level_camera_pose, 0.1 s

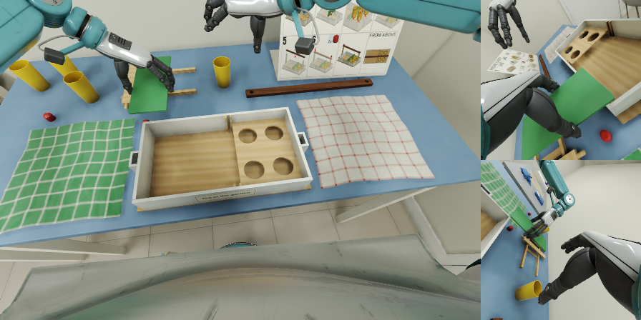R -14 241 442, -27 86 43, -92 -37 14, 96, tips 15 -12 123, 21 106 124, 4 106 125. L -243 357 410, 1 100 0, -99 1 -13, 90, tips 15 4 124, 21 -101 125, 4 -100 125. Base. Camera 488, 0 88 47, 100 0 0
R496560361473586543408463514096t500500500i500500500m500500500 L439589353501600500401501487090t500500500i500500500m500500500 B500500500

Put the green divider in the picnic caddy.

R496563358468590529408464512096 L439589353501600500401501487075t501477502i499515503m500507500
